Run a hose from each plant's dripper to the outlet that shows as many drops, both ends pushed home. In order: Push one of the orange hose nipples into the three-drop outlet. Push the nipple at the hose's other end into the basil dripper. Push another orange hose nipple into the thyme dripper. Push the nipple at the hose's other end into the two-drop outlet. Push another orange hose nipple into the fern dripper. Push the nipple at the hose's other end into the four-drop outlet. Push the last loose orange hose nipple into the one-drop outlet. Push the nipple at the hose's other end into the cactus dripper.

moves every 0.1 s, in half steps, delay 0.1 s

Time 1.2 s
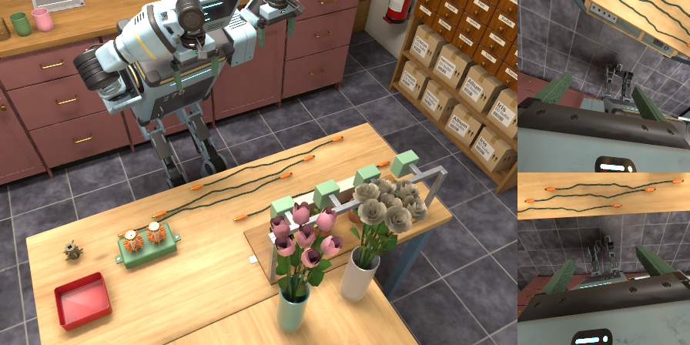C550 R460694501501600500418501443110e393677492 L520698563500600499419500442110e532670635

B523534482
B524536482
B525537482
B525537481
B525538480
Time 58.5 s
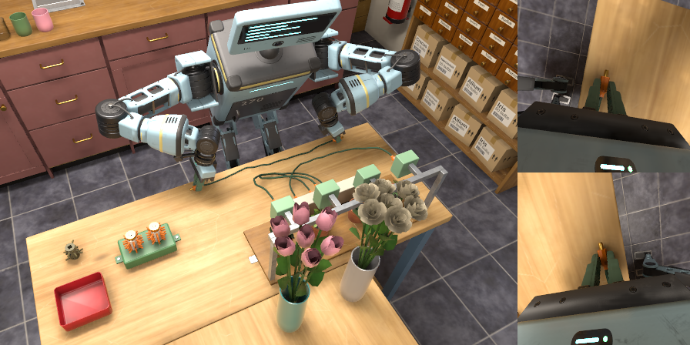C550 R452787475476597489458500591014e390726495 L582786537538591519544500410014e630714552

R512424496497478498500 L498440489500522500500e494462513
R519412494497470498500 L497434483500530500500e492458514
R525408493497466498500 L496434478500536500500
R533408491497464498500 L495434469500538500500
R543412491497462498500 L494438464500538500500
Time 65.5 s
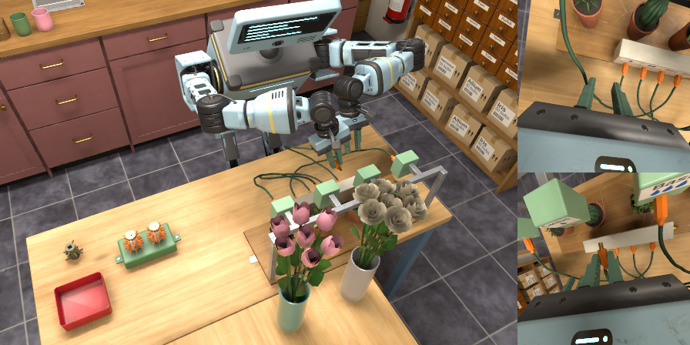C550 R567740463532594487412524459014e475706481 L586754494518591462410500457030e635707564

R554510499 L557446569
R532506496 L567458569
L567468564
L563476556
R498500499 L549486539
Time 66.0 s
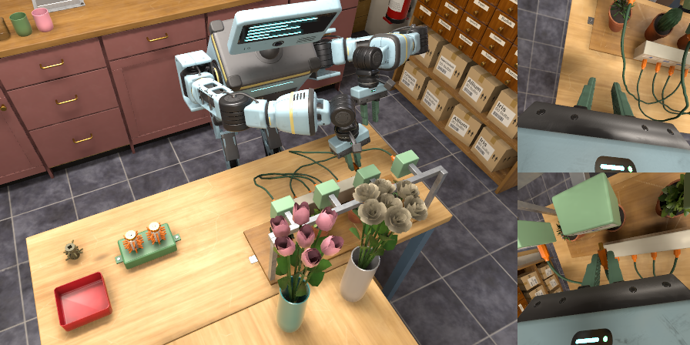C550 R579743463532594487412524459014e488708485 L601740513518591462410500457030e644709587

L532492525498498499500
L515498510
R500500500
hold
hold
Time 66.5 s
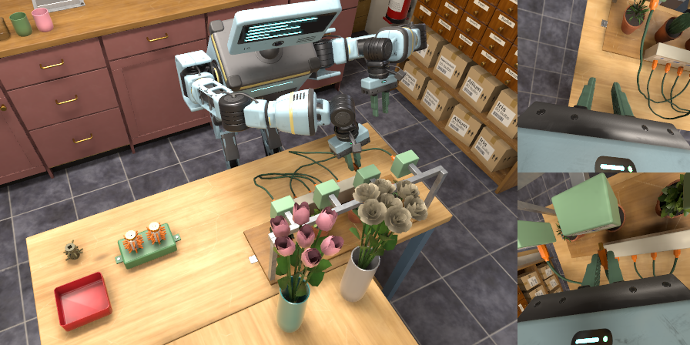C550 R579743463532594487412524459014e488708485 L609738519519590461410500456030e646713596

R499500494 L500500500
R499500487
R499502484502502501500
R500502486
R502500487
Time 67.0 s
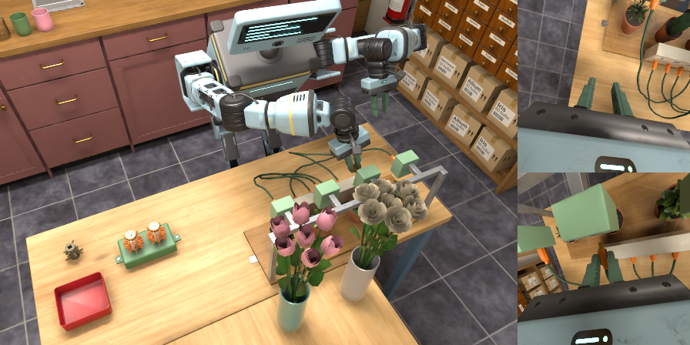C550 R579743461532594487412524459014e488709486 L609738519519590462410500456030e646713596

R505498486
R506498487498500499500
R509500487
R509500484
R509500480497502498500
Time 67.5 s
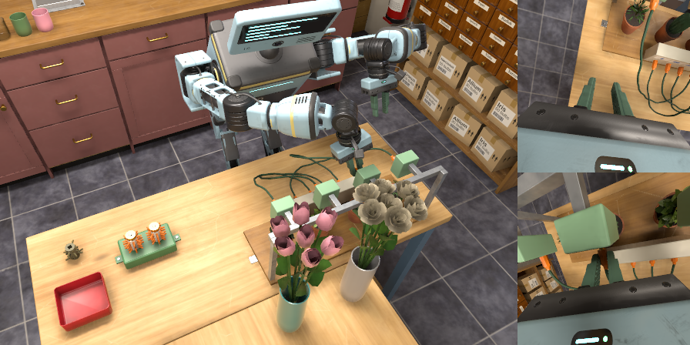C550 R580743458532594487412524459014e491709487 L609738519519590461410500456030e646713596

R513500470492502497500
R516500467492502497500
R517500461492502494500
R521500456489504492500
hold
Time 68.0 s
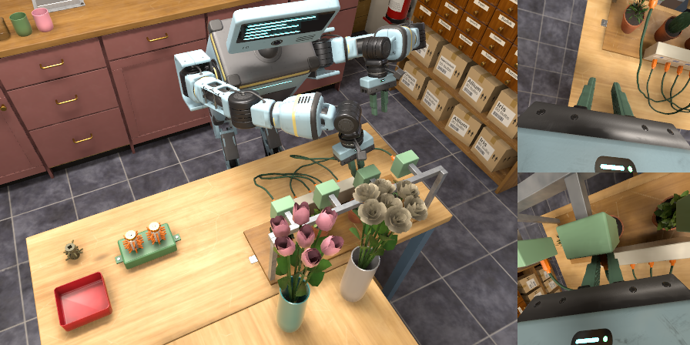C550 R581743456530594487412523459014e495710490 L608737520519590461410500456030e646713596

R515502469
R506502487496500495500
R500502500502500497500
R499502504
R500502507503500500500
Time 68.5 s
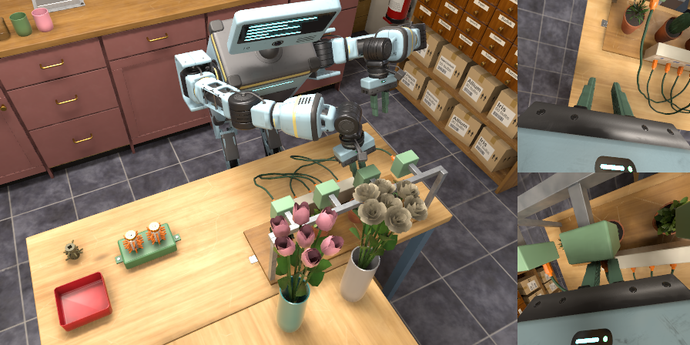C550 R581743454532594486412524459014e494710489 L609738519519590461410500456030e646713596

hold
hold
hold
R498502506502498501516
hold
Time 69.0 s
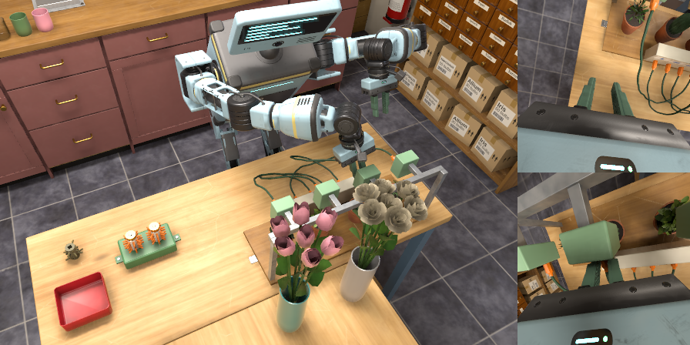C550 R581743454532594486412524459014e494710488 L609738519519590462410500456030e646713596

hold
hold
R497496500
R493486503
R478470504497502500500
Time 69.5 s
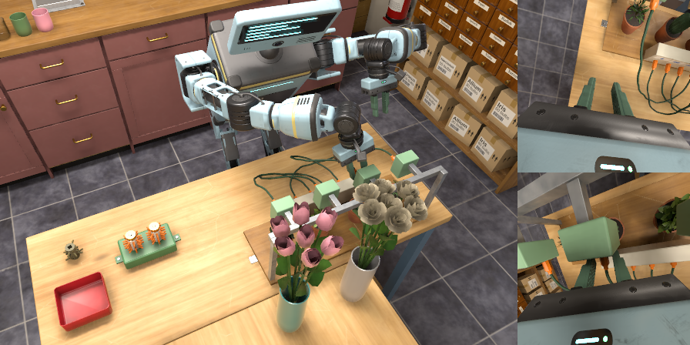C550 R581743455532594487412524459030e493710488 L609738519519590462410500456030e646713596

R457456506496502502500
R435450509495500504500
R417452510492500504500
R405460510491502506500
R401466509491502506500e404466484
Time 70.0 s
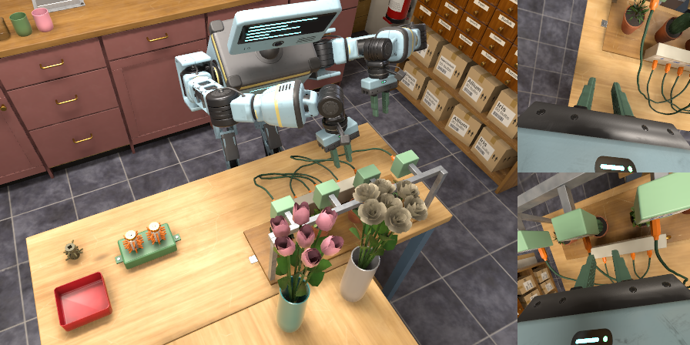C550 R565731457529594481411519459030e479702484 L609738519519590461410500456030e646713596

R399472508491500506500
R397478508490500508500
R395482507490502508500
R396482506491502506500
R396484506491500506500
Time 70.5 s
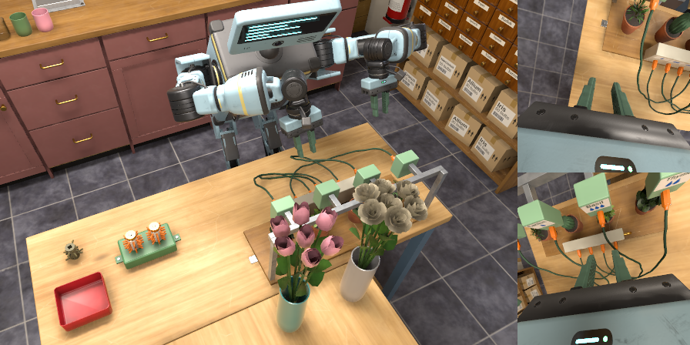C550 R537724460524593471410510458030e453696481 L609738519519590461410500456030e646713596

R396486506490500508500e409494512
R401488506491500509500e414496515
R408490506493500507500e423502517 Le502504494
R426492505494500505500
R450496502495500504500
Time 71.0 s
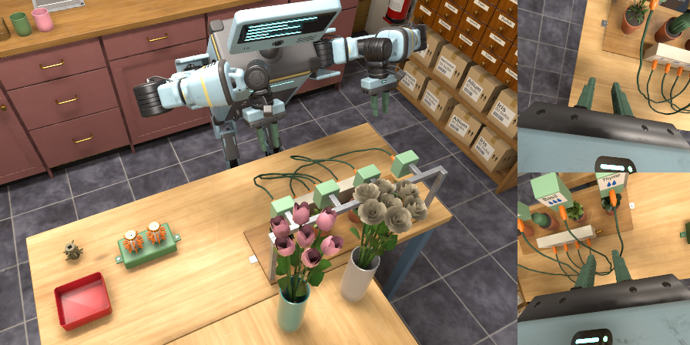C550 R510721462519591463409502458030e429695483 L609738519519590461410500456030e646713595

R474496502
hold
R500500500
hold
hold
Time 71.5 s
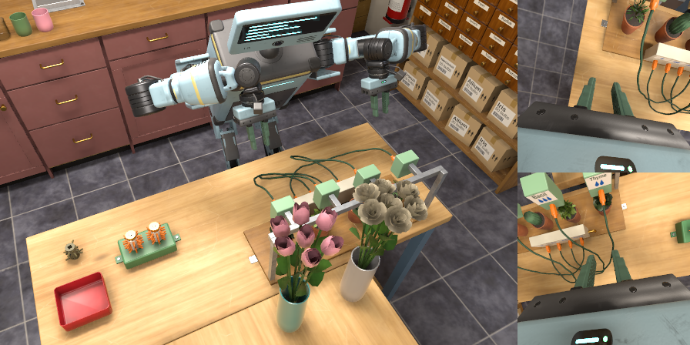C550 R506720462518591462409500458030e423696485 L609738519519590461410500456030e646713595

hold
hold
hold
hold
hold
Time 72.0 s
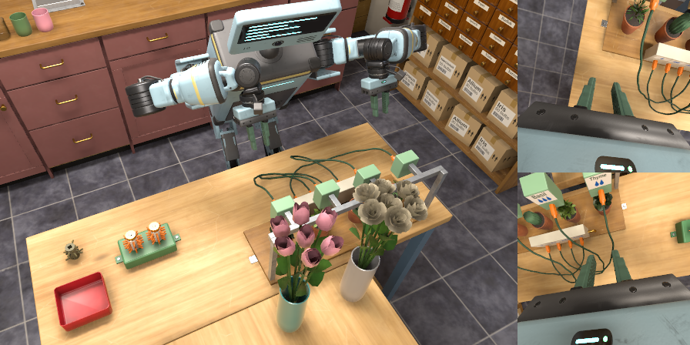C550 R506720462518591462409500458030e423696485 L609738519519590461410500456030e646713595

hold
hold
hold
hold
hold
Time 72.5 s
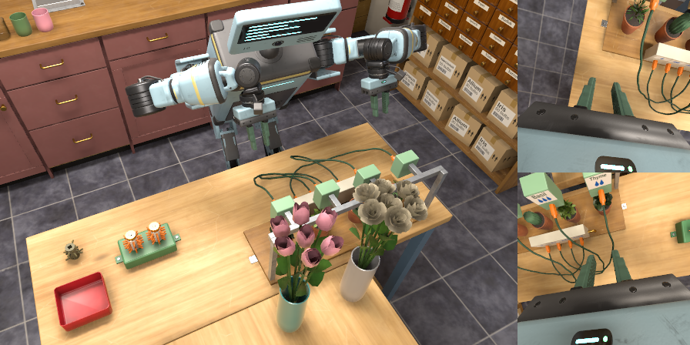C550 R506720462518591462409500458030e423696485 L609738519519590461410500456030e646713595

done
